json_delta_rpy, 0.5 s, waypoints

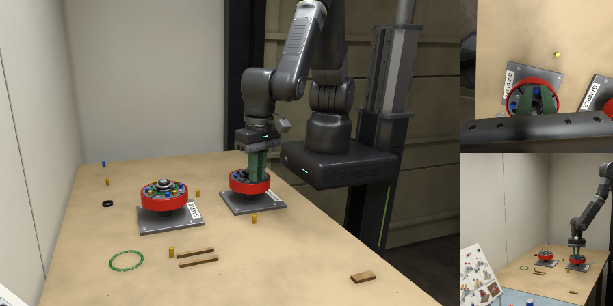R 390 189 91, 0 0 -100, 94 34 0, 15. Base. Camera 691 882 395, -30 -90 -31, -95 31 1

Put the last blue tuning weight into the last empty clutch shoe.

{"arm": {"position": {"x": 3.9, "y": -4.7, "z": 24.5}}, "base": {"forward": 0.1, "left": -0.1, "turn_left": 0.0}}
